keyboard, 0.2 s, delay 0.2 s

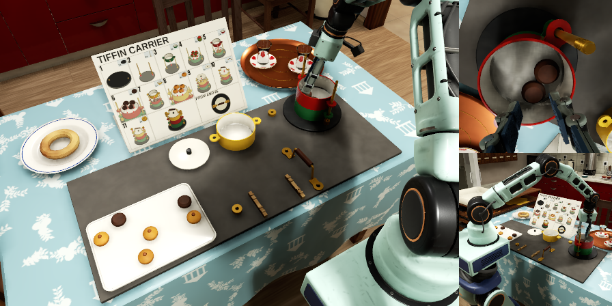R 230 694 876, -21 98 7, -28 1 -96, 41. Base. Camera 829, -2 76 65, 100 2 0

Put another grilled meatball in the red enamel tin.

> a24 r16 s21 k1 e3 l1 z8
